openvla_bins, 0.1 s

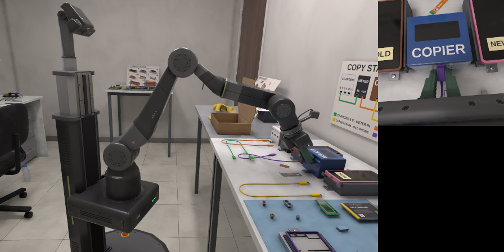R 425 119 849, 52 81 27, 6 28 -96, 15. Base. Camera 382, 4 -96 -27

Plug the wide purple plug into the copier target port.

128 128 128 128 128 128 57 128 128 128
